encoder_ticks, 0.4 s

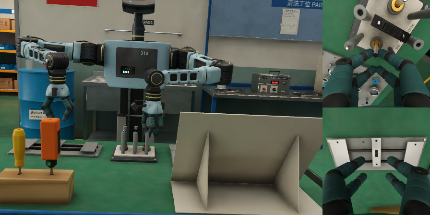R joints 109 76 -114 124 90 -82 -42, 388 -293 126, 0 0 -100, 0 100 0, 39, tips 18 -28 131, 19 27 131, -19 27 131, -19 -27 131. L joints 80 34 -91 108 -100 86 -80, 419 81 82, 0 0 -100, -90 -44 0, 5, tips 18 10 131, 19 -11 131, -19 -6 130, -19 6 130. Torso joints 741. Base. Camera 1563 62 415, -98 4 -19, 4 100 5
3284,2912,748,3463,3074,1112,1566,39,18,-28,131,19,27,131,-19,27,131,-19,-27,131,2960,2437,1014,3280,913,3031,1141,5,18,10,131,19,-11,131,-19,-6,130,-19,6,130,741,0,0,2048

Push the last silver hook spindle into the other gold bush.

3284,2912,748,3462,3074,1112,1566,39,19,-28,131,19,28,131,-19,28,131,-19,-27,131,2949,2436,1006,3276,900,3020,1139,0,18,3,129,19,0,126,-19,1,126,-19,-1,126,741,0,0,2048
